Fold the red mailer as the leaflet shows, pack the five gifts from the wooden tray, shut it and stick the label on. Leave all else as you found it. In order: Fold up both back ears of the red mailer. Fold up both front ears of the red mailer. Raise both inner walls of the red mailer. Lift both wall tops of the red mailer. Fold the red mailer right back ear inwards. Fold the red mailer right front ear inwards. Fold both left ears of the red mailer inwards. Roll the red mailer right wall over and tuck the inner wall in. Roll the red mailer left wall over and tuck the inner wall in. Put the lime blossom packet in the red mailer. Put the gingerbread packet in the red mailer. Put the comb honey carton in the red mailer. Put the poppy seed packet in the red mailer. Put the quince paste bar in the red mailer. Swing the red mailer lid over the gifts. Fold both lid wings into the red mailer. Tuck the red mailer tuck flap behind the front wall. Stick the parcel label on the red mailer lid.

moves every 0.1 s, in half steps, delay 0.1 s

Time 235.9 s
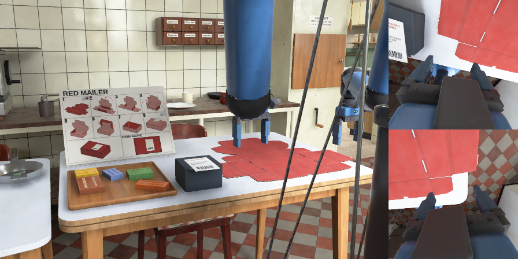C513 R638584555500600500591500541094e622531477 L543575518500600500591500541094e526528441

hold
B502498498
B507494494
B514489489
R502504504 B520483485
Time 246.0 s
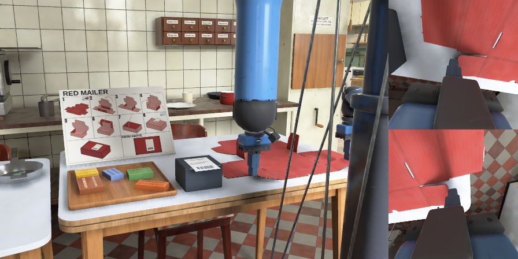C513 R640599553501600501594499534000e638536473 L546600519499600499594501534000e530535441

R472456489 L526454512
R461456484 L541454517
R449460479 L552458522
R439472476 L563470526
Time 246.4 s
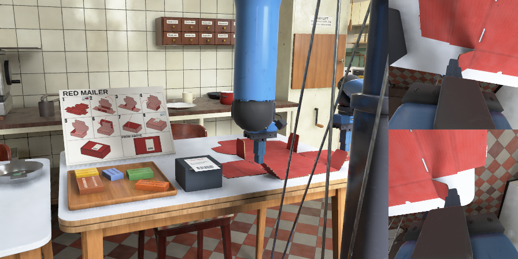C513 R633589551501600501594498534000e638535471 L552590521499600499594501534000e530535444

R435486474 L568486528
R435506474 L568506528
R438524477 L563526526
R448544481 L548544521
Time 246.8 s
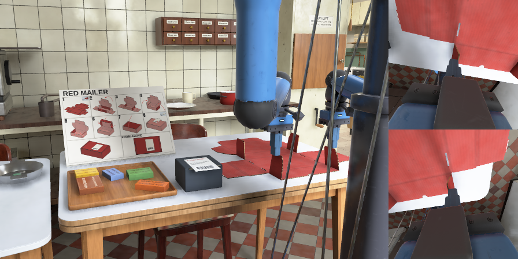C513 R619587545501600501594499534000e640535469 L567587526499600500594501534000e533536453

R461550487499498502500 L538546517
R475548489 L526546510
R485544492 L513544503
R494534495 L506534500
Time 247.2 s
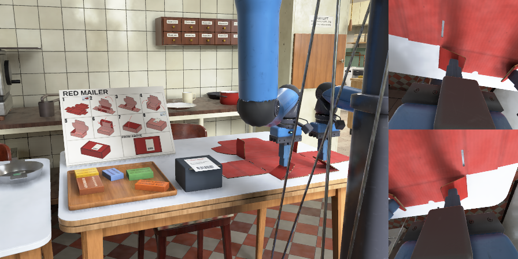C513 R612598543501600500594499534000e642535469 L574598529499600500594501534000e536536459

R497524497 L503524500
R497508500 L502508501
R497488500 L502488501
R500452500 L500452500
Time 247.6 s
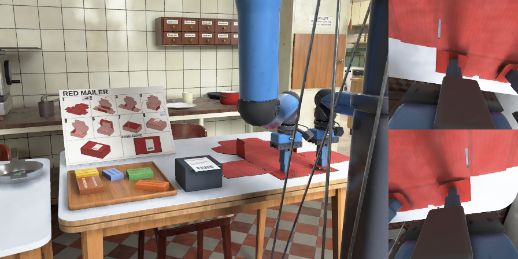C513 R611601542500600500594500535000e642535469 L575601529500600500594501534000e536535460

R509424505502500501500 L491424498503500500500
R531420519513500506500 L464420495513500503500
R552428538522500509500 L434430493522500509500
R565450557519500506500 L413450499517500507500
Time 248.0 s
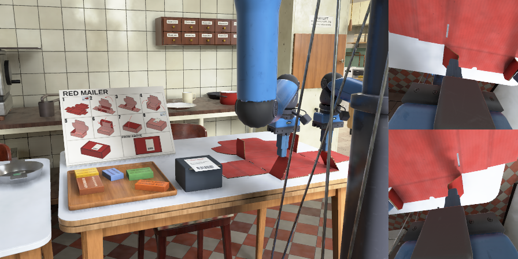C513 R615586545497600506594501535000e642535467 L569586529498600507594499534000e534536456

R568474571511500502500 L401472506509500505500
R568490581 L396490515
R566500585498500499500 L396502518
R566504585 L396504518499498502500
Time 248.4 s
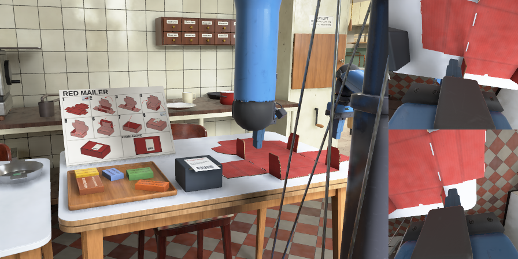C513 R628581558495599514594500535000e638535472 L551581530496599513594499534000e531535447

R566506582497500497500 L398508517497498500500
R563516580494500495500 L401518519493500499500
R556530579491500495500 L404532522490500499500
R544550574487500494500 L418552524487500497500
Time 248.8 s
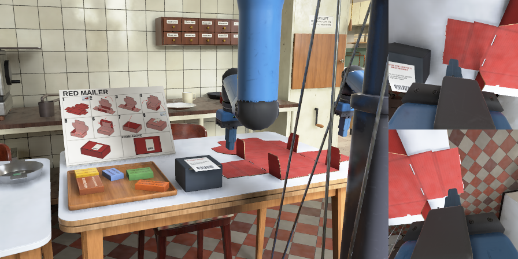C513 R643583576496599510594501535000e639535492 L529583535497599510594499534000e533536450

R534566564485500492500 L434566524486500495500
R518562540491500495500 L459562517489500498500
R508550515497500497500 L482550508
R504526501 L494528500
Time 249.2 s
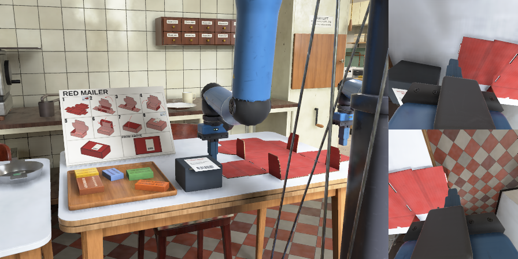C513 R650597590499600500594501535000e641530510 L514597540500600500594500534000e531535461

R503506497
L500498497
hold
R499502502 L499504502
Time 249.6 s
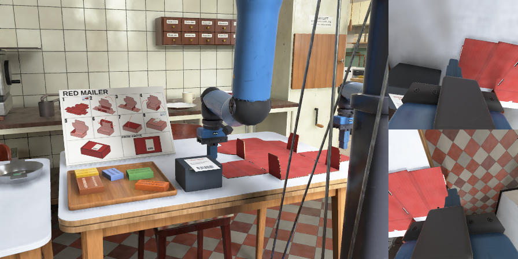C513 R651599589500600500594500535000e641530511 L514599539500600500594500534000e531535462

R496514502 L502516504
R493526499 L503526503
R493524499 L503522503
R494516498 L504514501
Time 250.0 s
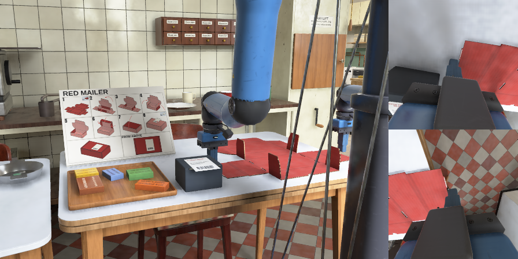C513 R650603589500600500594500535000e641530511 L514603540500600500594500534000e531535462

R493508496 L509508502
R488500495 L510502504
R491494498 L509496502
R493492496 L509492502
